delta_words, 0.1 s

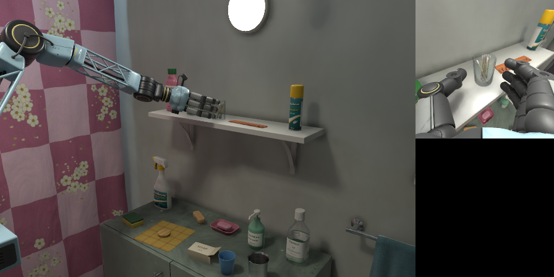R 6 236 1447, 93 29 22, 23 1 -97, 79, tips 0 -52 176, 30 50 178, 0 50 178, -30 50 178. Camera 805, 0 25 97, 100 1 0

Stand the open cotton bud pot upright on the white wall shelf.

R left 40 up 13 near 19 tipaway 0 open 1t500499500i500500500m500500500r500500500
